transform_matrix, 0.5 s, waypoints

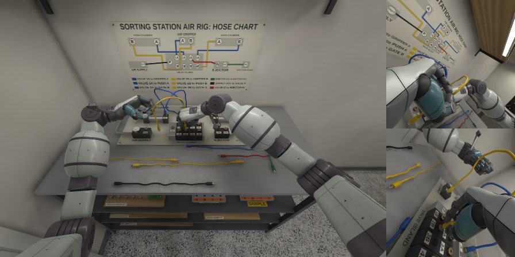R 719 39 93, 36 18 -91, 1 98 20, 1, tips 20 47 152, 34 70 155, 8 66 153. L 652 176 232, -33 -92 -20, -91 37 -21, 0, tips 24 -47 134, 28 -65 136, 9 -56 79. Base. Head 0 45. Camera 117 0 665, 71 0 -71, 0 -100 0
right matrix: -0.931 0.014 0.364 0.719 0.086 0.980 0.182 0.039 -0.354 0.200 -0.914 0.093; gripper: 0.001; thumb: 0.020 0.047 0.152; index: 0.034 0.070 0.155; middle: 0.008 0.066 0.153
left matrix: -0.269 -0.906 -0.327 0.652 -0.111 0.366 -0.924 0.176 0.957 -0.212 -0.199 0.232; gripper: 0.000; thumb: 0.024 -0.047 0.134; index: 0.028 -0.065 0.136; middle: 0.009 -0.056 0.079
base: 0.000 0.000 0.000
head: -0.001 0.785

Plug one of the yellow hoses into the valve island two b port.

right matrix: -0.902 -0.006 0.431 0.716 0.135 0.946 0.296 0.034 -0.409 0.325 -0.853 0.085; gripper: 0.000; thumb: 0.027 0.066 0.146; index: 0.029 0.051 0.147; middle: 0.008 0.064 0.152
left matrix: -0.269 -0.906 -0.327 0.652 -0.111 0.366 -0.924 0.176 0.957 -0.212 -0.199 0.233; thumb: 0.028 -0.070 0.120; index: 0.033 -0.043 0.120; middle: 0.009 -0.055 0.079
